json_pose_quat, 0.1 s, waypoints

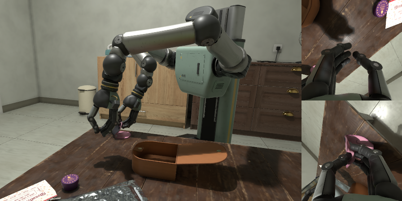R 550 2 59, 50 -3 -86, -86 6 -51, 3, tips 0 -8 143, 23 6 144, 0 13 146, -23 6 145. L 700 168 116, 22 -4 -97, 97 -6 22, 3, tips 0 11 145, 23 -9 147, 0 -9 147, -23 -9 147. Camera 885 809 379, -51 -83 -23, -86 52 3
{"right": {"position": [0.550, 0.002, 0.059], "rotation": [0.182, -0.658, 0.706, -0.189], "gripper": 0.003, "thumb": [0.000, -0.008, 0.143], "index": [0.023, 0.006, 0.144], "middle": [0.000, 0.013, 0.146], "ring": [-0.023, 0.006, 0.145]}, "left": {"position": [0.700, 0.168, 0.116], "rotation": [0.089, 0.726, 0.678, 0.069], "gripper": 0.003, "thumb": [0.000, 0.011, 0.145], "index": [0.023, -0.009, 0.147], "middle": [0.000, -0.009, 0.147], "ring": [-0.023, -0.009, 0.147]}}

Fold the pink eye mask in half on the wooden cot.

{"right": {"position": [0.539, 0.002, 0.055], "rotation": [0.203, -0.652, 0.700, -0.210], "gripper": 0.000, "thumb": [0.000, 0.000, 0.140], "index": [0.023, 0.005, 0.144], "middle": [0.000, 0.005, 0.144], "ring": [-0.023, 0.005, 0.144]}, "left": {"thumb": [0.000, 0.012, 0.145]}}
